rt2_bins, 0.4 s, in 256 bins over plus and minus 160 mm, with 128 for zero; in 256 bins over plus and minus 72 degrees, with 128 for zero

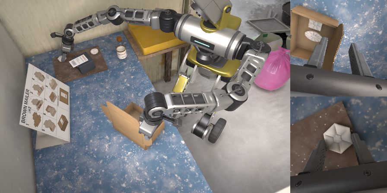R 377 -798 27, 36 -33 -87, -67 -74 0, 47. L 570 42 213, 0 -13 -99, 99 13 -1, 40. Base. Camera 887 305 975, -46 -40 -79, -60 80 -5

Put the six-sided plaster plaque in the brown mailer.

0 129 129 176 128 128 126 164 128 128 128 128 128 128 162 128 128 128
